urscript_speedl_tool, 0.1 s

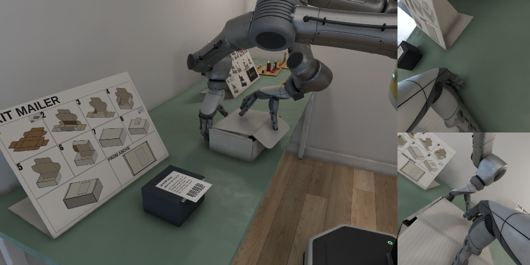R 200 404 905, -20 97 14, -80 -24 55, 104, tips 9 -12 132, 25 111 135, 6 113 135, -11 113 132. L 65 458 968, 38 89 27, 61 -46 65, 97, tips 9 5 134, 25 -108 135, 6 -108 135, -11 -109 132. Base. Camera 1282, 0 45 89, 100 0 0

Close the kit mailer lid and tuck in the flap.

speedl(in_tool([0.003, -0.005, -0.032, 0.39, -0.02, -0.01]), a=5) # right
rq_move(21) # right
set_thumb([0.000, 0.000, 0.000]) # right
set_index([0.000, 0.000, 0.000]) # right
set_middle([0.000, 0.000, 0.000]) # right
set_ring([0.000, 0.000, 0.000]) # right
speedl(in_tool([0.000, 0.000, 0.000, 0.00, 0.00, 0.00]), a=5) # left
rq_move(11) # left
set_thumb([0.000, 0.000, 0.000]) # left
set_index([0.000, 0.000, 0.000]) # left
set_middle([0.000, 0.000, 0.000]) # left
set_ring([0.000, 0.000, 0.000]) # left
set_base([0.000, 0.000, 0.00])
